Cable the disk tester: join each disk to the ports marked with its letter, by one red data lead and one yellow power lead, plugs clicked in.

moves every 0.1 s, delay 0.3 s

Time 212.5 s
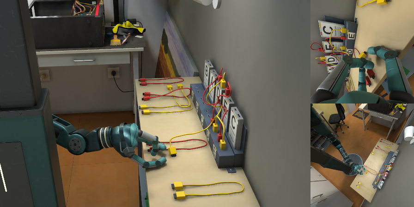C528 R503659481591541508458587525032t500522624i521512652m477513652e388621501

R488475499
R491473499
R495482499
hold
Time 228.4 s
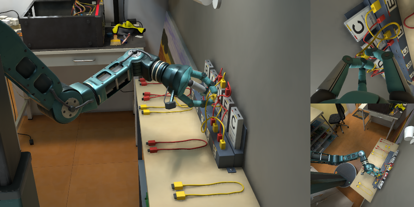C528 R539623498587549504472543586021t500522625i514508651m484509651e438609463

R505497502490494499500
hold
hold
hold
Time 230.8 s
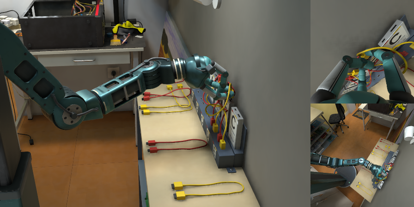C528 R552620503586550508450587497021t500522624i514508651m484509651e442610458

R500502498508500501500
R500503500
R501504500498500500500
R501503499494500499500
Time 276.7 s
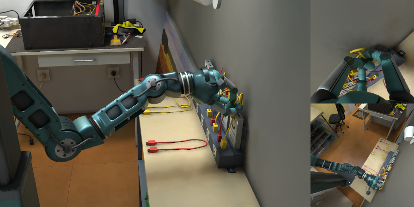C528 R555621481585552508449585492010t500523624i507504647m493504645e440626447

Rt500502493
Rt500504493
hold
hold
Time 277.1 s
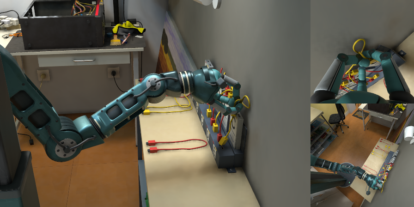C528 R555621481585552508449586492002t500511626i507504646m493504645e440626447

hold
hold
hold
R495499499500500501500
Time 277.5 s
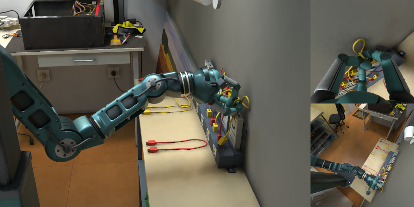C528 R555621481585552508449585492004t500515620i507504646m493504645e440626447

R487499498
R475499497500501501500
R465499495500501502500
R459502492501501502500
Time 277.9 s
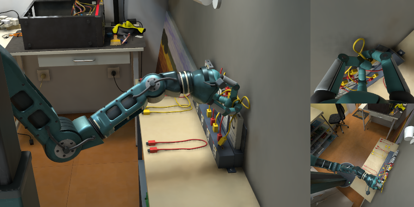C528 R554621481585553508448585492004t500515620i507504646m493504645e440626447

R460506490501501502500
R466508490500501502500
R474508493500501502500
R483506495501501502500
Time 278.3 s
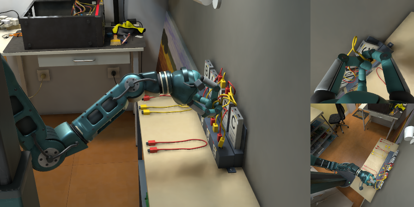C528 R539622478584554507446584494004t500515620i507504646m493504645e430630444

R490503497
R495501499500500501500
hold
hold
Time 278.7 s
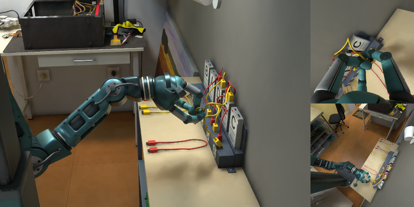C528 R529624476582556507444583495004t500515620i507504646m493504645e420633439

hold
R495501499500500502500
R488503498500500503500
R480511497500500504500
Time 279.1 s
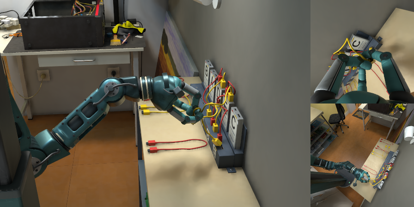C528 R528625476582557507443582495004t500515620i507504646m493504645e420633439

R474521497499500504500
R474532497499500504500
R479539496500500504500
R484542496500500505500
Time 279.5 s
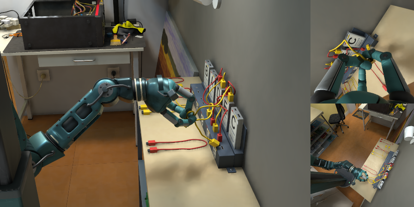C528 R522628475579561507440580495004t500515620i507504646m493504645e417634437

R487541497499500505500
R489534498499500505500
R491527498500500505500
R494518498500500505500
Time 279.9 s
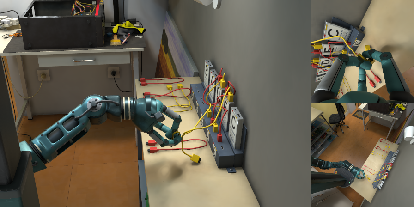C528 R513644473575565506435576494004t500515620i507504646m493504645e407635431

R496511499
R498505499500500502500
hold
hold
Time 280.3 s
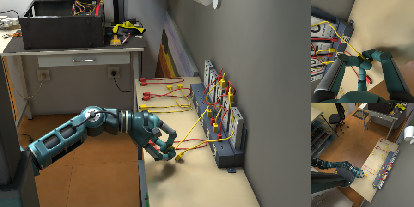C528 R510654473571570506430571494004t500515620i507504646m493504645e404634429

hold
R499494501
R499489504
R499485515
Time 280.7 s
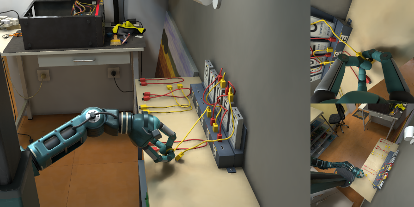C528 R510655473570571506429570494004t500515620i507504646m493504645e404634429

R499485527499500500500
R499492539
R498502545
R498508547
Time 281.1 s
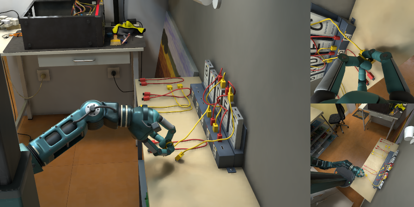C528 R509651477570571506429570494004t500515620i507504646m493504645e406635430

R498511545
R498512543
R498512540
R499510534
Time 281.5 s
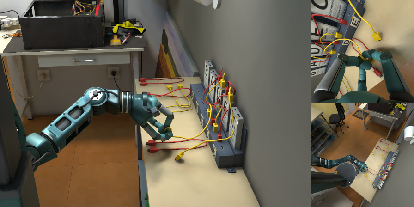C528 R509652495570571505429570494004t500515620i507504646m493504644e414634439

R499507526
R499504518
R499502510500500500500
R499501505
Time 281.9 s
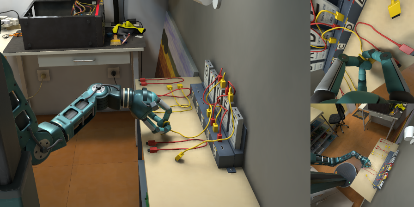C528 R509656511570571505429570494004t500515620i507504646m493504644e419631450

hold
hold
hold
Ri512507500m485509508
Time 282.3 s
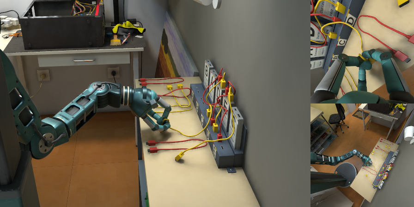C528 R508657515570571505429571494004t500515620i507504646m493504644e421630455

Ri511506498
Ri511507499
Ri512507504
Ri507504507
Ri503502505
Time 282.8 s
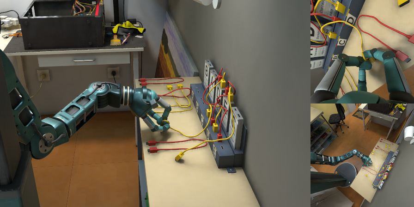C528 R508657515570571505429570494015t500515619i513508645m485508650e421630455

Ri500500504
Ri499499502
hold
hold
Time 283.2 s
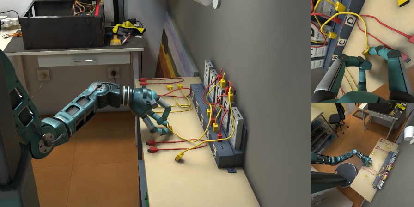C528 R508657515570571505429570494028t500515619i523514650m478512652e421630455

R499496500
R497491500
R494483499
R492476499
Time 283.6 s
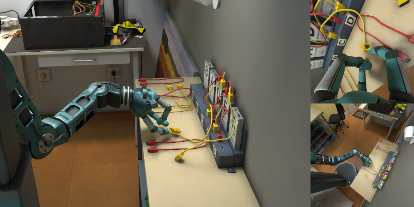C528 R508657515570571505429570494027t500515620i522513652m478512652e421630455

R493471499
R495471500
R497481500
hold
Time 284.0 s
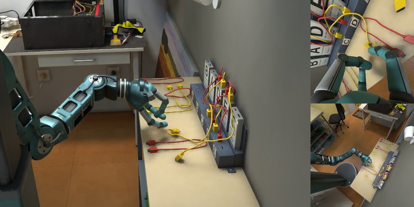C528 R506649515570571505429571494027t500515619i522513652m478512652e420630454

hold
hold
R501496499504502500500
R501490497507505500500
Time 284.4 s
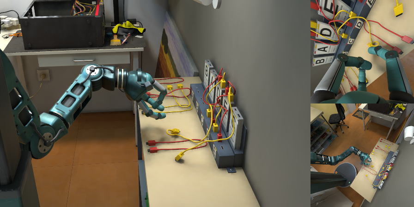C528 R505643515570571505429570494027t500515620i522513652m478512652e420630455

R501483491511507500500
R502479484513508500500
R504481474514509500500
R505485466514509500500
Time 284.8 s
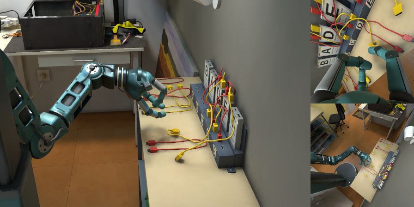C528 R505640514571571507429571502027t500515619i522513652m478512652e420630455

R505491464514509500500
R504494465514509500500
R503497470514509500500
R503498477514509500500
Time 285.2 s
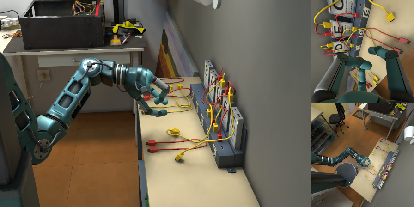C528 R507633502572568513431568525027t500515620i522513652m478512652e419631451

R502498485512508500500
R501498490509506500500
R501499495505504500500
hold
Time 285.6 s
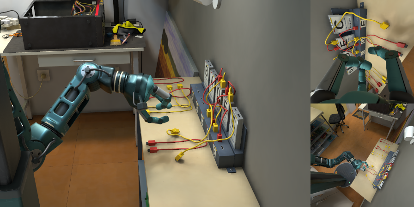C528 R508631491574565518436560547027t500515619i522513652m478512652e417633443

R500500500
hold
R500499501
R500496501e500496500
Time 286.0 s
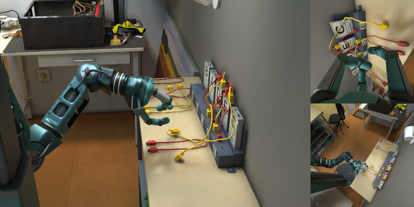C528 R508631489575564518438557554027t500515620i522513652m478512652e416633443

R500489500e500488500
R500481500e500481500
R500475500e501478501
R500472500e502478502
R500475500e501479501
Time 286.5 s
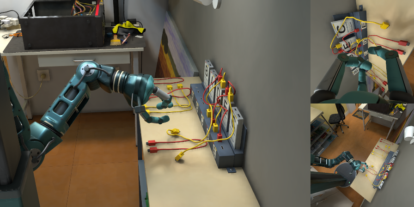C528 R508629489575564518438557554027t500515619i522513652m478512652e416631443

R500480500e500479500
R500481500e499479499
R500480500e500479499
R500478500e500479500
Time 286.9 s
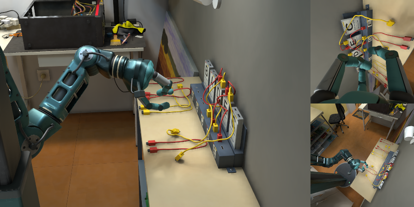C528 R508618489575564518438557554027t500515620i522513652m478512652e417622444

R500481500e499479499
R500488500e498482497
hold
hold
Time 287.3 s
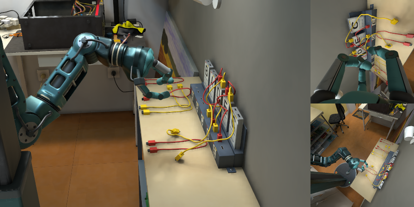C528 R508609489575564518438557554027t500515619i522513652m478512652e417613443

hold
hold
hold
B501500500
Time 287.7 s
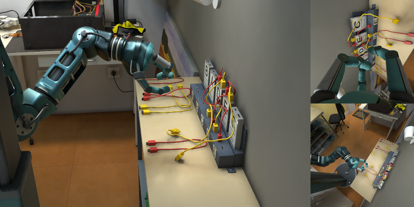C528 R508606489575564518438557554027t500515620i522513652m478512652e416608443

B507500500
B517500500
B529500500
R499501504 B538500500
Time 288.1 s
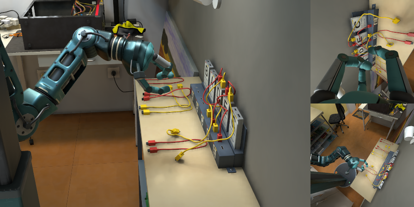C528 R508606489575564518438557554027t500515619i522513652m478512652e416608443

R499501504499500500500 B547500499
B554500499
B561500499
B565500499
